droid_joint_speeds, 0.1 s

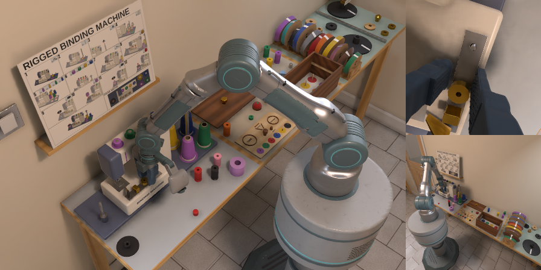R joints -53 46 98 -4 33 -50, 393 467 102, 7 2 -100, -95 -29 -7, 27. Torso joints 188. Base. Camera -488 799 1341, 58 -35 -74, -52 -85 0

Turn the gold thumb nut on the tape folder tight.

[-0.18, 0.14, -0.31, 0.00, 0.18, 0.17, 0.69, 0.000, 0.000, 0.000, 0.00]
